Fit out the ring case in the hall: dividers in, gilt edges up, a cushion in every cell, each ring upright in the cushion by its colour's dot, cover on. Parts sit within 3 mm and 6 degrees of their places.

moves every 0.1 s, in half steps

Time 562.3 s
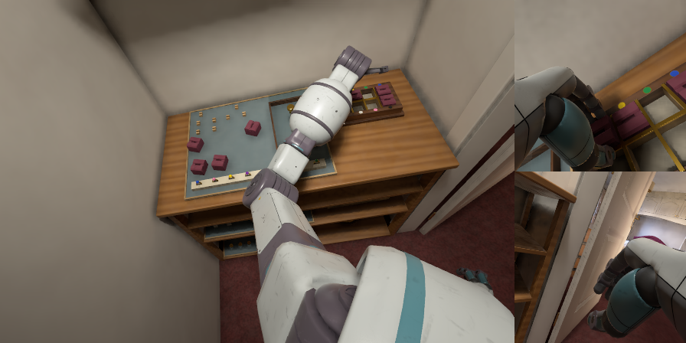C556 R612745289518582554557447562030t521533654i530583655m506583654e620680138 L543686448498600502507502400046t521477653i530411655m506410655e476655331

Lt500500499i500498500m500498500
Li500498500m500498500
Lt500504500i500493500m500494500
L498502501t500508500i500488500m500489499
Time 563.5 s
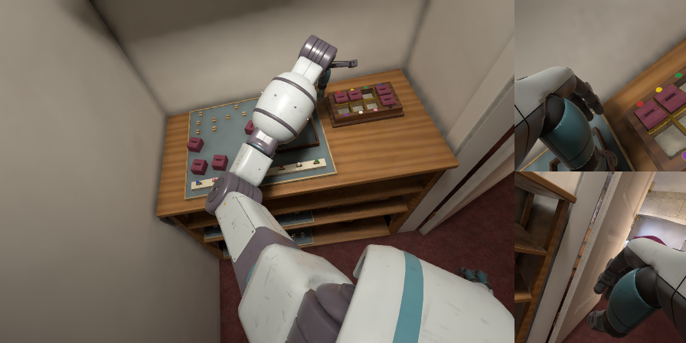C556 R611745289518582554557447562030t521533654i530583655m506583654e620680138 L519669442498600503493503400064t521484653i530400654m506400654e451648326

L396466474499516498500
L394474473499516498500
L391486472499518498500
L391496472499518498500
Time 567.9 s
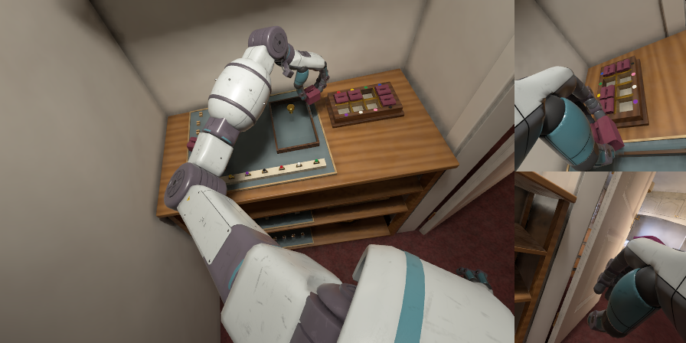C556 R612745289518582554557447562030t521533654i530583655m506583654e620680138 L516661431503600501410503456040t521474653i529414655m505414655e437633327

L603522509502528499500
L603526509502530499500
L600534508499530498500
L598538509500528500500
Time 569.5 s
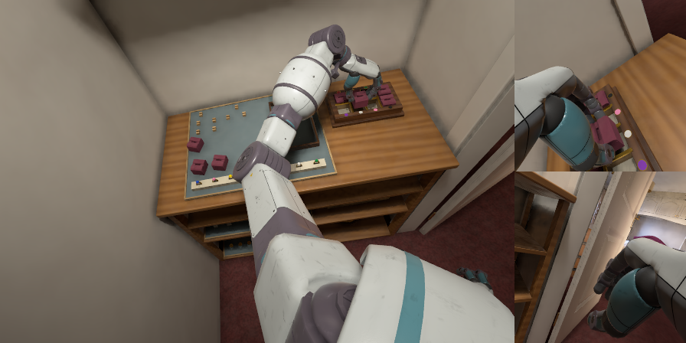C556 R612745289518582554557447562030t521533654i530583655m506583654e620680138 L557678434504600499400504494040t521474653i529414655m505414655e473640342

L500508500t500482496
L500510500498502501500
L500510500
L500510500
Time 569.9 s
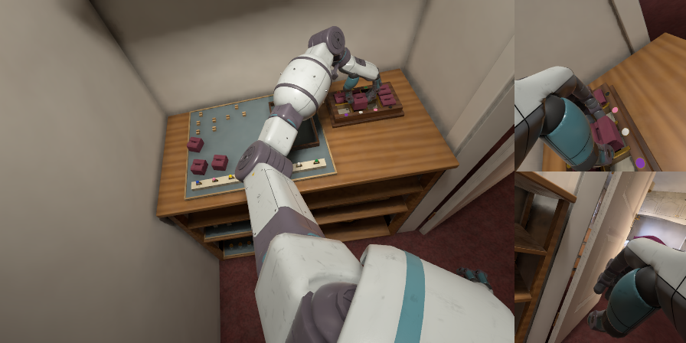C556 R612745289518582554557447562030t521533654i530583655m506583654e620680138 L557680434504600498400503495040t521474653i529414655m505414655e474640342

L500510500
L502512499
L502510499
L500510500
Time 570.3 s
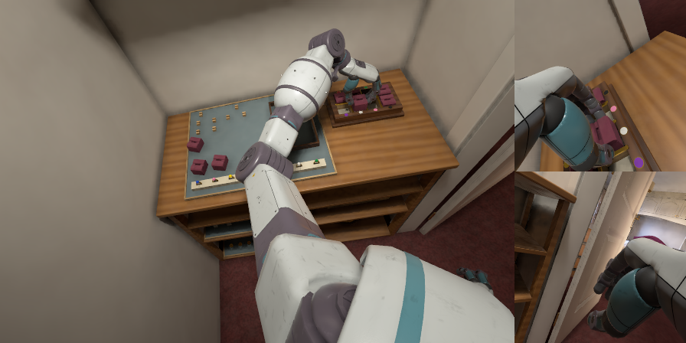C556 R612745289518582554557447562030t521533654i530583655m506583654e620680138 L557682434504600498400504495040t521474653i529414655m505414654e475641342

L498514501
L499516503
L501514502
L500508500
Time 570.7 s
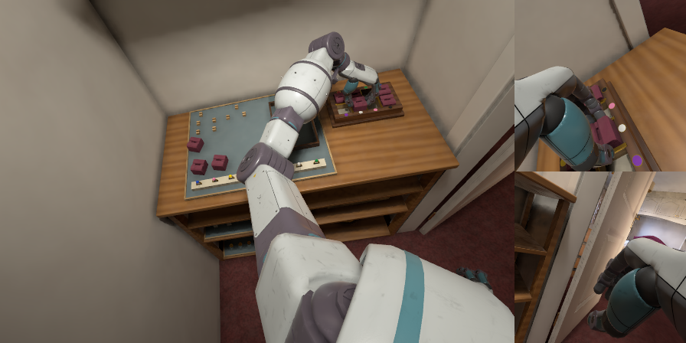C556 R612745289518582554557447562030t521533654i530583655m506583654e620680138 L557685434504600498400504495040t521474653i529414655m505414655e475642342

L499510498
L500510500
L500510500
hold
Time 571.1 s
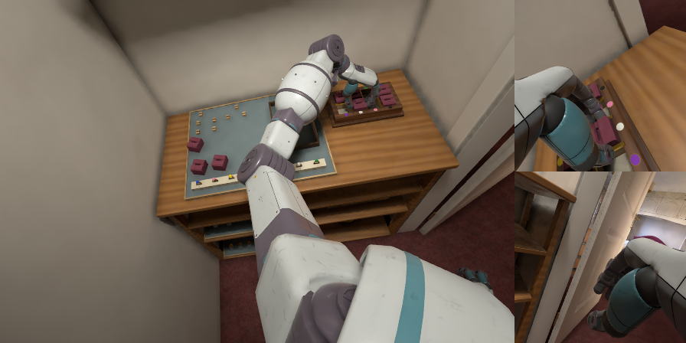C556 R612745289518582554557447562030t521533654i530583655m506583654e620680138 L557686434504600498400504495040t521474653i529414655m505414655e476642341

hold
Lt500491499i500505499m500503500
Lt501500500i500501500m500501500
Lt500501500i500499500m500499500
L500500500
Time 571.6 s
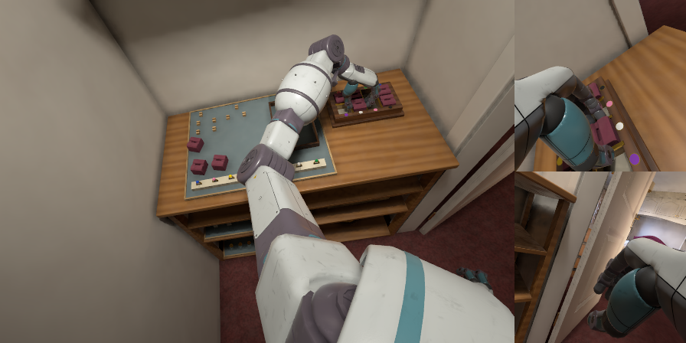C556 R612745289518582554557447562030t521533654i530583655m506583654e620680138 L557687434504600498400504495043t521476653i529413655m505413655e475642341

Lt500500499i500499500m500499500
Lt500501500i500499500m500499500
Lt500504500i500495500m500495500
L500496500t500508500i500490499m500491499
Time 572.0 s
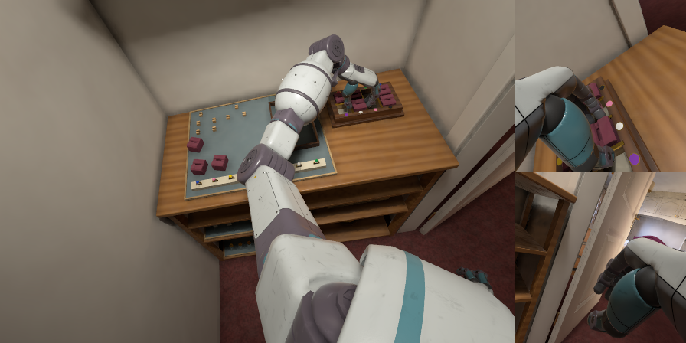C556 R612745289518582554557447562030t521533654i530583655m506583654e620680138 L557687434504600498400503495047t521478653i529410655m505411655e475642341

L496476500t500509500i500489500m501489500
L485456496500496500500i500492500m501491500
L456452485500486500500t501502500
L426460472500476500500
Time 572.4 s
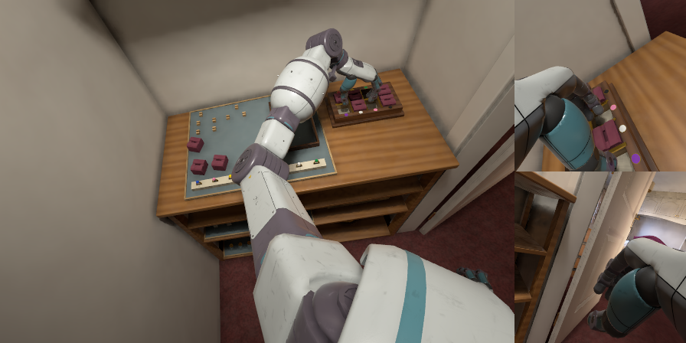C556 R612745289518582554557447562030t521533654i530583655m506583654e620680138 L553680433503600498400503491066t521486653i529399655m506399655e470641340

L407462467500472500500
L404462466499470498500
L403468464497468499500
L401474465498466501500
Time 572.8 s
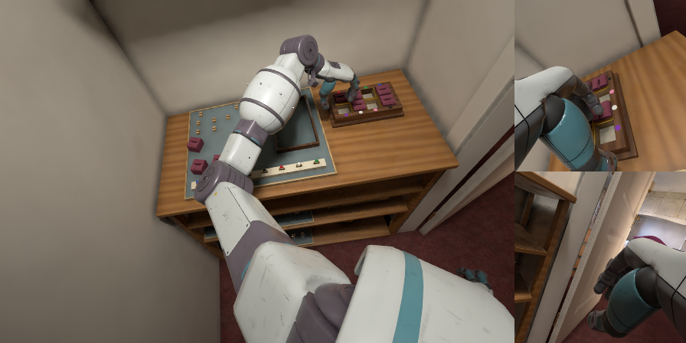C556 R611745289518582554557447562030t521533654i530583655m506583654e620680138 L533672426504600499405503469066t522486653i529399655m506398655e446640329

L399480466500468500500
L399484464500470500500
L400490463497474499500e413476433
L403492464498476501500e440506428
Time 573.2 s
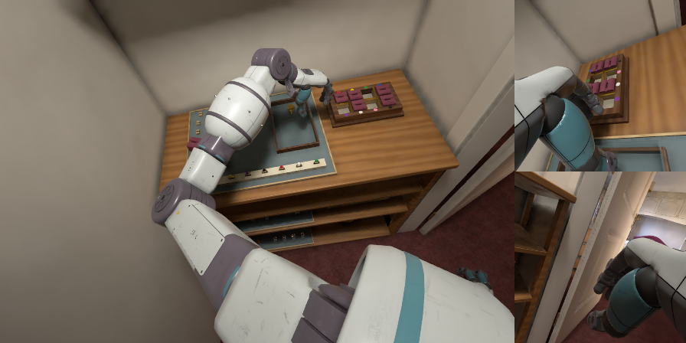C556 R612745289517582554557447562030t521533654i530583655m506583654e621680138 L511668418504600501415504448066t522486653i529399655m506398655e425635315

L401498465498476501500e452518423
L399500466498474501500e452510421
L398500467499472503500e452504423
L396506463499472503500
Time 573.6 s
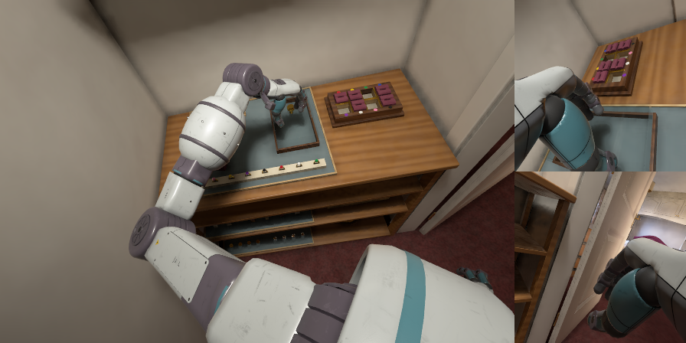C556 R612745289517582554557447562030t521533654i530583655m506583654e621680138 L490667411504600501426504433066t522486653i529399655m506398655e415637298

L396506463498472501500
L397508465498470501500
L399514466499470503500
L399518464499470503500
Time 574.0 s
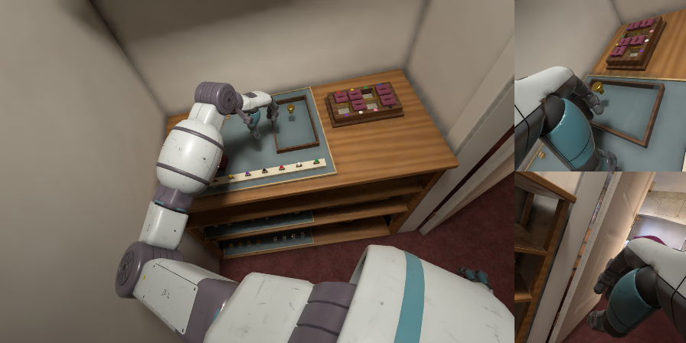C556 R612745289517582554557447562030t521533654i530583655m506583654e621680138 L469668403503600502442504419066t522486653i529399655m506398655e410642281

L399522464499470503500
L399526464499470503500
L401532465499470503500
L402536467498470501500
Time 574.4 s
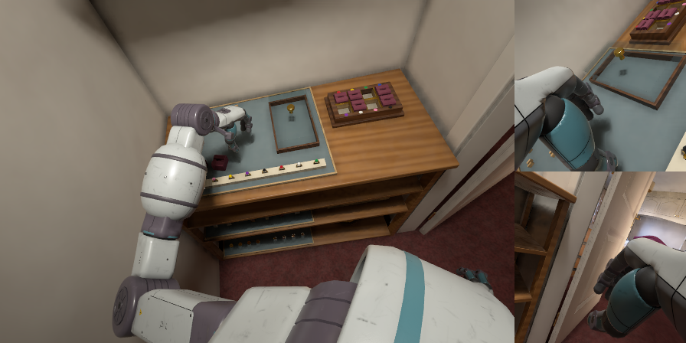C556 R612745289518582554557447562030t521533654i530583655m506583654e620680138 L447673396502600503461504408066t522486653i529399655m506398655e409648265

L405540468498472501500
L412540469501474502500
L430534474501480502500
L452524482499488503500
